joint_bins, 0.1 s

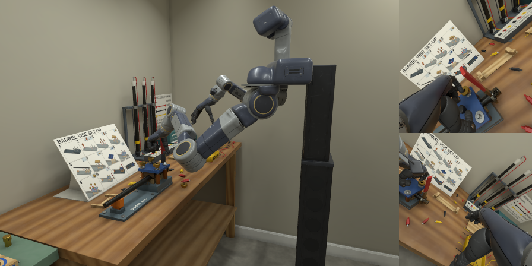R joints 54 81 -68 123 60 -95 59, 443 -184 275, 0 0 -100, 100 0 0, 96, tips 15 -12 123, 21 106 124, 4 106 125, -13 107 122, -28 104 102. L joints 23 56 -64 89 27 -85 43, 572 74 154, -1 1 -100, -100 8 1, 28, tips 17 -17 107, 16 -77 107, 6 -44 74, -10 -40 66, -21 -38 59. Torso joints 650. Base. Camera -58 1121 501, 37 -91 -20, -93 -37 -2

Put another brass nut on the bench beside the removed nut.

128 128 128 128 128 128 128 255 128 128 128 128 128 128 128 128 128 128 128 128 128 128 128 126 130 130 116 133 138 117 73 128 128 128 128 128 128 128 128 128 128 128 128 128 128 128 128 128 128 128
